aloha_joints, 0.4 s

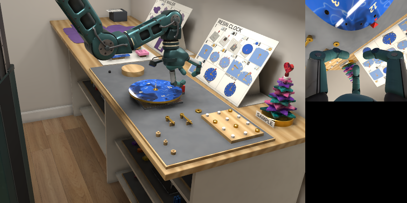R joints -26 24 86 -12 -111 -19, 546 207 972, 53 27 -80, 55 61 57, 38, tips 0 -27 137, 24 14 136, -24 14 137. Torso joints 807. Base. Camera 320 -984 1467, 7 89 -45, 100 -6 4
[-0.455, 0.410, 1.505, -0.205, -1.943, -0.330, 0.26, 0.000, -0.027, 0.137, 0.024, 0.014, 0.136, -0.024, 0.014, 0.137, 0.807, 0.000, 0.000, 0.000]

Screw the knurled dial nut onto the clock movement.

[-0.435, 0.422, 1.463, -0.569, -1.939, -0.959, 0.26, 0.000, -0.028, 0.137, 0.024, 0.013, 0.136, -0.024, 0.014, 0.137, 0.807, 0.000, 0.000, 0.000]
